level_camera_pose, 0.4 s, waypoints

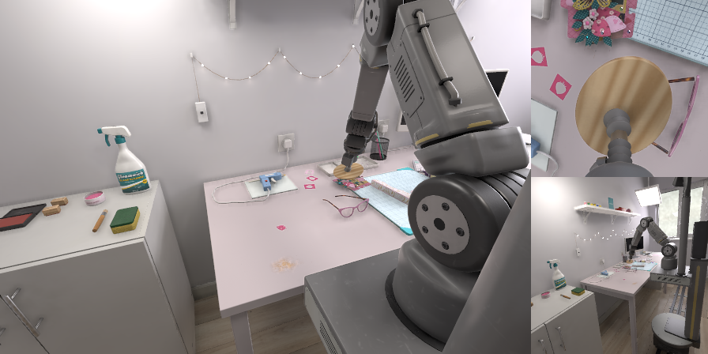R 272 374 764, 0 94 34, 73 23 -64, 0. Base. Camera 501, -3 45 89, 100 6 0
R568594441500594534573523436000 B500500500

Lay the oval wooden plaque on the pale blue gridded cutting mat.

R568593441500594534573523436000 B500405499
